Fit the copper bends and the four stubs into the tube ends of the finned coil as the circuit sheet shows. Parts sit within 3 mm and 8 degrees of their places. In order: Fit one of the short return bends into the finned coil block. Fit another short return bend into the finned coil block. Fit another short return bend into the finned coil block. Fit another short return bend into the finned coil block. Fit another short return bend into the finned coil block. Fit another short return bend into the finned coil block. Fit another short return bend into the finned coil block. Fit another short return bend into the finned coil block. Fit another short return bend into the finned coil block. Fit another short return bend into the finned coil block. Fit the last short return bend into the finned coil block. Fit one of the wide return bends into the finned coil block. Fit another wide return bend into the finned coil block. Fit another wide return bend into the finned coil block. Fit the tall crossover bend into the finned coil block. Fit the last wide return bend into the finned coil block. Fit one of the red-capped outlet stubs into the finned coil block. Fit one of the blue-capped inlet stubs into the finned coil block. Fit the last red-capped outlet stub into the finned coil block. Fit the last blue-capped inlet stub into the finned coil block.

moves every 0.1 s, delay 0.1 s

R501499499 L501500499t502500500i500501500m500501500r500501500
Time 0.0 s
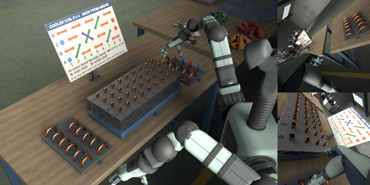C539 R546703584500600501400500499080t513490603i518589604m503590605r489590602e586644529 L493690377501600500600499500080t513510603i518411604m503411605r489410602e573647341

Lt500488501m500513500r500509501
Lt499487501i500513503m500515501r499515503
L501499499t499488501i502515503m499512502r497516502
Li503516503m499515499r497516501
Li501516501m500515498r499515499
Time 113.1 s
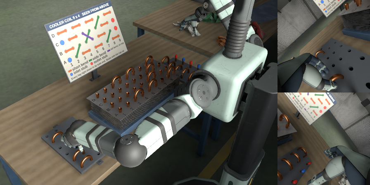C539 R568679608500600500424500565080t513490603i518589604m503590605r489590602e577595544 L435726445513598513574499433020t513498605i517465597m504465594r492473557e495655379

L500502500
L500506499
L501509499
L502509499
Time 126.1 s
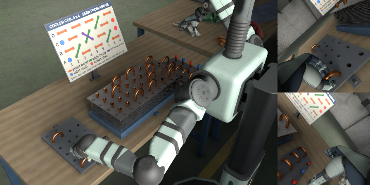C539 R568679608500600500424500565080t513490603i518589604m503590605r489590602e577595543 L444732436513598513574499433012t512491604i517465598m504465594r492473557e508669372

Lt501492500
Li500500499
hold
Lt500494500m500501500
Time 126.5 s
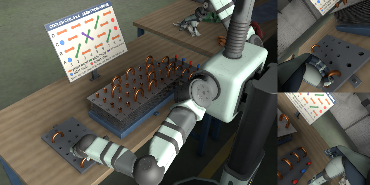C539 R568679608500600500424500565080t513490603i518589604m503590605r489590602e577595543 L444732436513598513574499433007t512485605i517464598m504465594r492473557e508669372

Lm500502500
Li499503498
Lt499494500i499504498m500503499
hold
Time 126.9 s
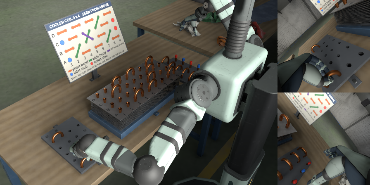C539 R568679608500600500424500565080t513490603i518589604m503590605r489590602e577595543 L444732436513598513574499433007t512484605i516465597m504465595r492473557e508669372

hold
L502494500
L502487500
L502477502
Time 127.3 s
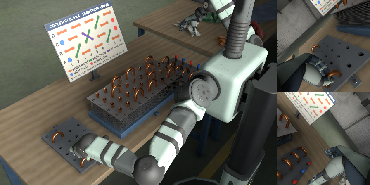C539 R568679608500600500424500565080t513490603i518589604m503590605r489590602e577595544 L444730436513598513574500433006t511485605i517466597m504466595r492473557e508669372

L504468505
L509459513
L513455522
L516456531
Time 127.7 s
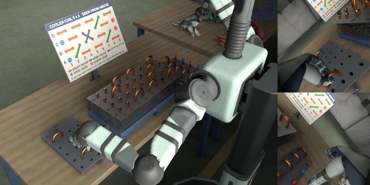C539 R568679608500600500424500565080t513490603i518589604m503590605r489590602e577595544 L446716440513598513574500433006t511485606i517466597m504466595r492473557e507667372

L518460535
L520465539501500501500
L522469542
L523473544
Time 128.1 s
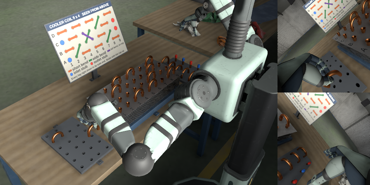C539 R568679608500600500424500565080t513490603i518589604m503590605r489590602e577595544 L453701456512598514574501433006t511485606i517466597m504466595r492473557e501659375

L524477546
L524482548501499500500
L525486549
L525491549
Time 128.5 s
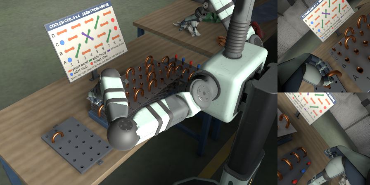C539 R568679608500600500424500565080t513490603i518589604m503590605r489590602e577595543 L463692476511598514575501434006t511485606i517466597m504466595r492473557e490644385

L524494548501500501500
L521499541
L517503532
L510507518
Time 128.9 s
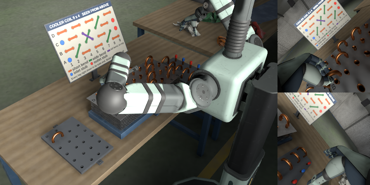C539 R569679609500600500424500565080t513490603i518589604m503590605r489590602e577595543 L472691495511598514575502434006t511485606i517466597m504466595r492473557e482627403

L505509507
L501507500
hold
L501499499
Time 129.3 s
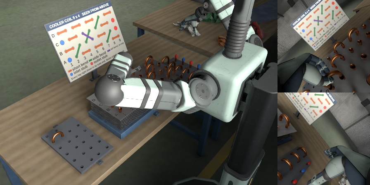C539 R569679608500600500424500565080t513490603i518589604m503590605r489590602e577595543 L473694498511598515575502434006t511485606i517466597m504466595r492473557e480625410

hold
L501499500500501500500
L500502500499502499500
L499505500498503498500
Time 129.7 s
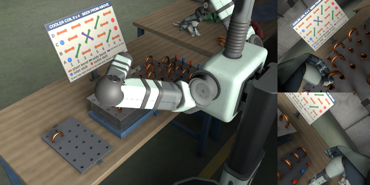C539 R569679609500600500424500565080t513490603i518589604m503590605r489590602e577595543 L473694498511598515574502433006t511485606i517466597m504466595r492473557e480625410

L500506500
L501506500
L501506500
L501506500
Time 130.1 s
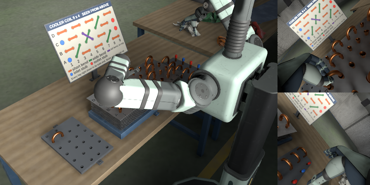C539 R569679608500600500424500565080t513490603i518589604m503590605r489590602e577595543 L473697498513598513573499431006t511485606i517466597m504466595r492473557e480626410

L501506499
L501507499499500499500
L500505500498500498500t502493499i500499501m500499499
L499502501497500496500t503490499i500498501m500498500
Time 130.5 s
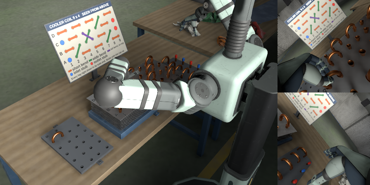C539 R569679608500600500424500565080t513490603i518589604m503590605r489590602e577595543 L473700498514598512573498431006t511485606i517466597m504466595r492473557e479627411

L500500501497500497500t504487498
Lt504487498m500500499
Lt503487498i499502498m500502497
Li499505497m500504496
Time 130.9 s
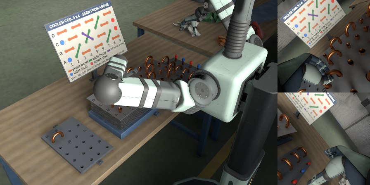C539 R569679608500600500424500565080t513490603i518589604m503590605r489590602e577595543 L473700498517598509573493431006t513482605i517463599m504463595r492473557e479626413

Lt499508500i500504499m500504499
Lt501513500m500503500
Lt502513500i499504499m500503500
Lt503513499i499502498m500502499
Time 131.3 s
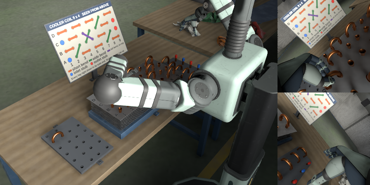C539 R569679609500600500424500565080t513490603i518589604m503590605r489590602e577595543 L472700499517598509573494432012t513490606i517466598m504465594r492473557e479626413

Lt499510498i500500499m500500499
Lt498504499i500498500
Lt498499500m500499500
Lt500496500
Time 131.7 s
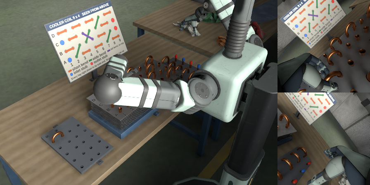C539 R569679608500600500424500565080t513490603i518589604m503590605r489590602e577595543 L473700498517598509573494432021t513500604i517466597m504466594r492473557e479626413

Lt500497500
hold
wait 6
L501492499
L501485499
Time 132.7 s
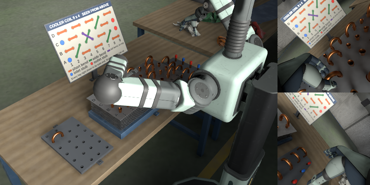C539 R569679608500600500424500565080t513490603i518589604m503590605r489590602e577595543 L473700498517598509573494432018t513496604i516465597m504466594r492473557e479626413

L498484497
L492487495
L479495490
L467502485
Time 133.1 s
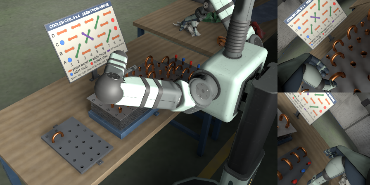C539 R569679608500600500424500565080t513490603i518589604m503590605r489590602e577595543 L471695497517598509573494431018t513496604i516465597m504466594r492473557e480624411

L459509481501499500500
L456513480501499501500
L455517480
L456518480501500501500
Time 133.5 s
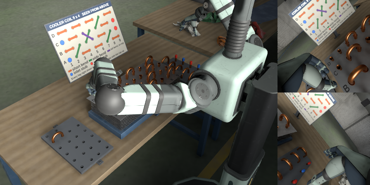C539 R568679608500600500424500565080t513490603i518589604m503590605r489590602e577595543 L454698490517598510573494432018t513496604i516465597m504466594r492473557e481630404

L457519481501499501500
L458520481501499502500
L458521482
L458522481501499501500
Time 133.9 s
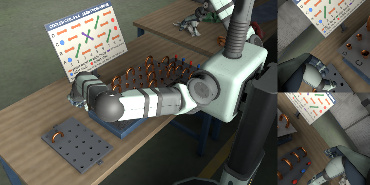C539 R569679608500600500424500565080t513490603i518589604m503590605r489590602e577595543 L435706482515598511574496432018t513496604i516465597m504466594r492473557e480635403

L458523482501499501500
L460524482
L463524484
L468523486501499501500
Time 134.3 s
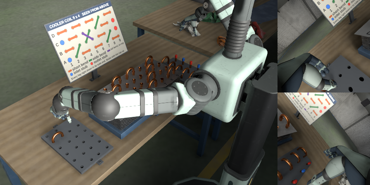C539 R568679608500600500424500565080t513490603i518589604m503590605r489590602e577595543 L417717474515598512574497433018t513496604i516465597m504466594r492473557e477639410

L480520491
L491515495
L498508498
L501501500500500501500
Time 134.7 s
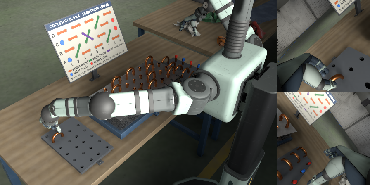C539 R568679608500600500424500565080t513490603i518589604m503590605r489590602e577595543 L407726470514598513574498433018t513496604i516465597m504466594r492473557e474646417

hold
hold
hold
hold
L501503500
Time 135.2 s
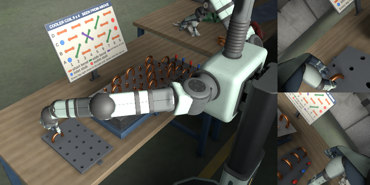C539 R568679608500600500424500565080t513490603i518589604m503590605r489590602e577595543 L407727470513598513574499433018t513496604i516465597m504466594r492473557e474646417

L501507500
L502510500
L502510500
L503508499
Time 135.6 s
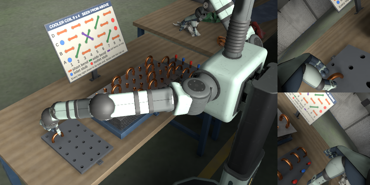C539 R568679608500600500424500565080t513490603i518589604m503590605r489590602e577595543 L407730470514598513574498433018t513496604i516465597m504466594r492473557e474648418

L503505498
L503502498
hold
hold
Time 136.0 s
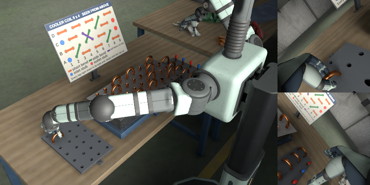C539 R568679608500600500424500565080t513490603i518589604m503590605r489590602e577595543 L407733469514598513574498433018t513496604i516465597m504466594r492473557e474649418

hold
hold
hold
L502498501
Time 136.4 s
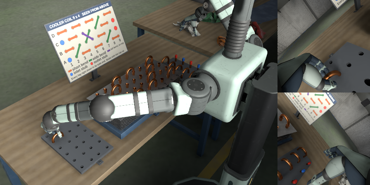C539 R568679608500600500424500565080t513490603i518589604m503590605r489590602e577595543 L407733469513598513574498433018t513496604i516465597m504466594r492473557e474649418

hold
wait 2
Lt499488500
hold
Lt500489500
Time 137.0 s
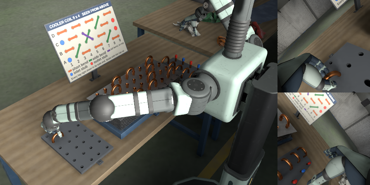C539 R568679608500600500424500565080t513490603i518589604m503590605r489590602e577595543 L407732470513598513574498433016t512494605i516465597m504466594r492473557e474649418

Lt501491500
Lt501492500
Lt500493500
Li500501500
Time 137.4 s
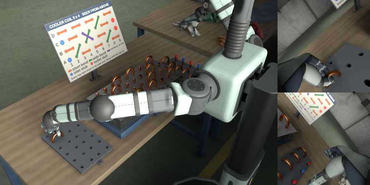C539 R568679608500600500424500565080t513490603i518589604m503590605r489590602e577595543 L407732470513598513574498433007t512485605i516465597m504465594r492473557e474649418

Lt499494500i500502499
Li500503499m500502499
Lm500503498
hold
hold
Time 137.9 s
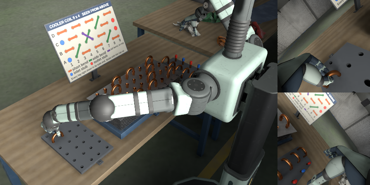C539 R569679608500600500424500565080t513490603i518589604m503590605r489590602e577595543 L407732470513598513574498433007t511484606i516465598m504465594r492473557e474649418

L501494500
L502487500
L503477501e501491492
L506468503e503485489
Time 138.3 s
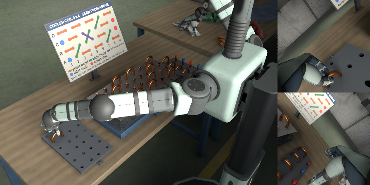C539 R568679608500600500424500565080t513490603i518589604m503590605r489590602e577595543 L407730470513598513574498433007t511485606i516465598m504465594r492473557e474648417

L512459509
L519455515
L525456521500500501500
L529459525
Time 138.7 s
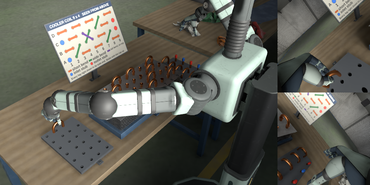C539 R568679608500600500424500565080t513490603i518589604m503590605r489590602e577595543 L411715473513598513574499433007t511485606i516465598m504465594r492473557e476640412

L532464528501500500500
L534468530
L536473532
L538477534500500500500
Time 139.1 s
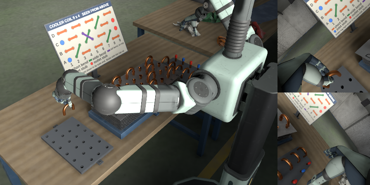C539 R569679608500600500424500565080t513490603i518589604m503590605r489590602e577595543 L424699485512598514575500434007t511485606i516465598m504465594r492473557e478632409

L540482536e499489515
L540485537
L540490536500500500500
L539494535
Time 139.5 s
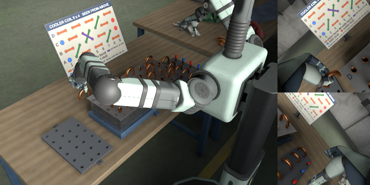C539 R569679608500600500424500565080t513490603i518589604m503590605r489590602e577595543 L440692500512598514575500434007t511485606i516465598m504465594r492473557e478626415

L533500530
L526504523501500500500
L515508513
L507509504
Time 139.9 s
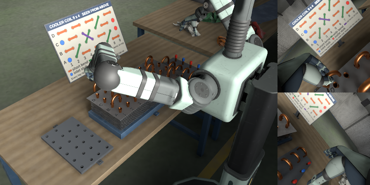C539 R569679609500600500424500565080t513490603i518589604m503590605r489590602e577595543 L453691513512598514575501434007t511485606i516465598m504465594r492473557e478622425

L502507500
hold
hold
hold
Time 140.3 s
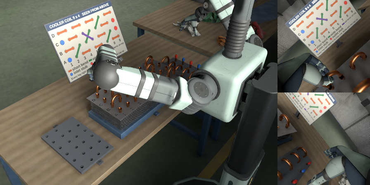C539 R568679608500600500424500565080t513490603i518589604m503590605r489590602e577595543 L455694515512598515575501434007t511485606i516465598m504465594r492473557e478623426

L500503499499502498500
L498506499498503495500
L499507499499502496500
L500506500
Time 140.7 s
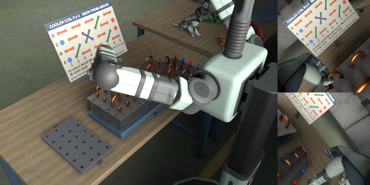C539 R569679608500600500424500565080t513490603i518589604m503590605r489590602e577595543 L455696515516598513573497432007t511485606i516465598m504465594r492473557e477624427

L501506499
L501506499
L502506499
L501506500
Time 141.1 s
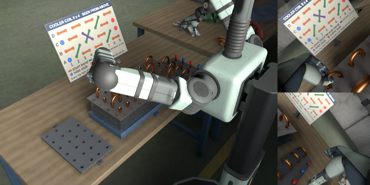C539 R569679608500600500424500565080t513490603i518589604m503590605r489590602e577595543 L454699515517598513573496432007t511485606i516465598m504465594r492473557e477625427

L500505501498500498500
L499502501497500496500
hold
L501499500499500499500
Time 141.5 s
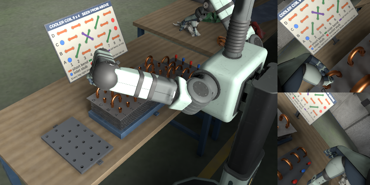C539 R569679608500600500424500565080t513490603i518589604m503590605r489590602e577595543 L454701515520597511573493432007t511485606i516465598m504465594r492473557e476625429

hold
L501499499
Le499503501
hold
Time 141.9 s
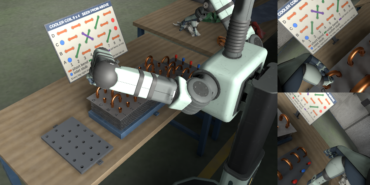C539 R569679608500600500424500565080t513490603i518589604m503590605r489590602e577595543 L454701515521597510573491432007t511485606i516465598m504465594r492473557e477625430

Lt500506499i500500499m500500499
Lt502513499i500499499
Lt505513500i500499500
Lt504511499
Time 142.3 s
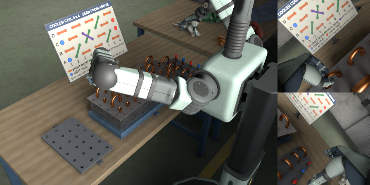C539 R569679608500600500424500565080t513490603i518589604m503590605r489590602e577595543 L454701515521597510573491432012t512490605i516466597m504465593r492473557e476626429

Lt500507499i500500501m500500501
Lt497503499
Lt497499500
Lt499497500
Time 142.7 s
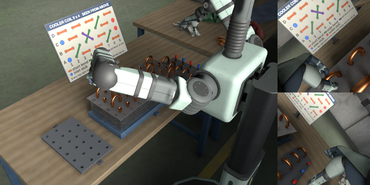C539 R569679608500600500424500565080t513490603i518589604m503590605r489590602e577595543 L454701515521597510573491432023t514501604i516465598m504465594r492473557e476626429

Lt500497500
hold
Lt500499500
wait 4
L501500499
hold
hold
L501499499
hold
L501498499t500498500
L501491499
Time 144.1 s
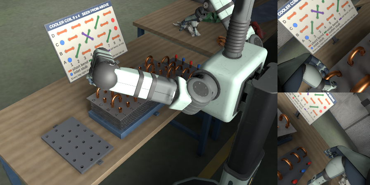C539 R569679608500600500424500565080t513490603i518589604m503590605r489590602e577595543 L454701515521597510573491432019t512497604i516465598m504465594r492473557e476626429

L501483499
L501477496
L500474489499500501500
L496474475498500503500
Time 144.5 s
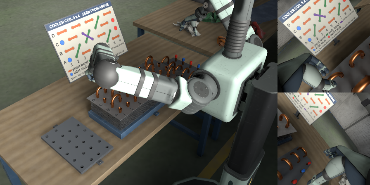C539 R569679609500600500424500565080t513490603i518589604m503590605r489590602e577595543 L454694514521597510573491432018t513496604i516465598m504465594r492473557e477623428

L494477461498500505500
L492481452497500506500e507501462
L491484449496499507500e508505462
L491487449495499508500
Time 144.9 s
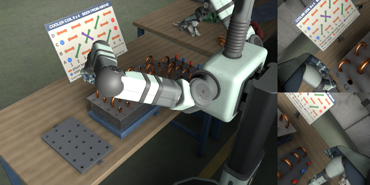C539 R569679608500600500424500565080t513490603i518589604m503590605r489590602e577595543 L450685497513599506573495432018t513496604i516465598m504465594r492473557e481621415

L491489449495499508500
L492492451496500506500
L493494455497500505500
L495496465
